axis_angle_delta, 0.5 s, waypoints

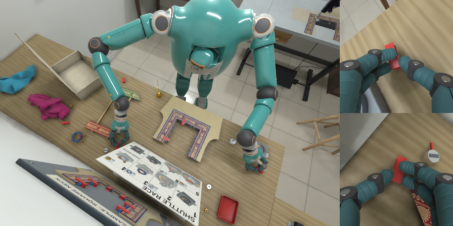R 565 -438 19, 66 -16 -74, 11 -94 31, 8, tips 0 -13 145, 12 12 146, -12 13 147. L 646 288 47, 41 53 -74, 48 -82 -31, 5, tips 0 12 145, 12 -8 145, -12 -14 147. Base. Camera 742 -144 858, -41 -3 -91, -7 100 0

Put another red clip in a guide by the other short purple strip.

right position: -0.1 0.0 2.0; rotation: -0.39 0.84 -0.38 0.2; gripper: 0.3; thumb: 0.0 0.2 0.0; index: 0.0 -0.1 0.0; middle: 0.0 -0.4 -0.2
left position: 0.0 0.0 0.0; gripper: 0.0; thumb: 0.0 -0.2 -0.1; index: 0.0 -0.1 0.0; middle: 0.0 0.4 -0.2
base: 0.0 0.0 0.0
